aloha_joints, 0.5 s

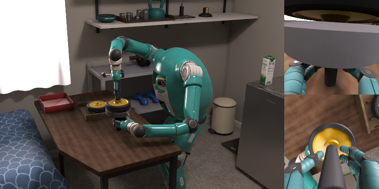R joints 136 17 -94 57 -58 86 0, 502 126 237, -2 1 -100, -43 -90 0, 36, tips 0 -27 145, 12 26 146, -12 25 146. L joints 36 39 -8 86 -58 70 -172, 497 133 73, 11 -99 -9, -99 -11 1, 25, tips 0 22 145, 12 -20 146, -12 -21 146. Torso joints 423. Base. Camera 1175 1773 893, -43 -84 -35, -89 45 1
[0.625, 0.680, -0.139, 1.503, -1.020, 1.228, -3.001, 0.20, 0.000, 0.022, 0.145, 0.012, -0.020, 0.146, -0.012, -0.021, 0.146, 2.378, 0.298, -1.646, 0.990, -1.005, 1.500, 0.002, 0.28, 0.000, -0.027, 0.145, 0.012, 0.026, 0.146, -0.012, 0.025, 0.146, 0.423, 0.000, 0.000, 0.000]

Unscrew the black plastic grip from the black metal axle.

[0.626, 0.680, -0.139, 1.502, -1.022, 1.227, -3.000, 0.08, 0.000, -0.002, 0.134, 0.012, 0.000, 0.138, -0.012, -0.001, 0.138, 2.442, 0.293, -1.770, 0.999, -0.883, 1.438, 1.071, 0.28, 0.000, -0.027, 0.145, 0.012, 0.026, 0.146, -0.012, 0.025, 0.146, 0.423, 0.000, 0.000, 0.000]
